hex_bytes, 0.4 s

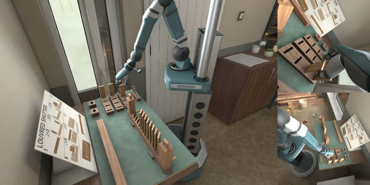R -148 512 919, -10 97 20, -91 0 -42, 21, tips 15 21 124, 15 72 126, 6 44 74. Base. Camera 649, -3 53 85, 100 5 0

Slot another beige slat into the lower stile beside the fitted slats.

7F68017CF800800800F5A80B8797E780E7887EA8017FF7D7800800800
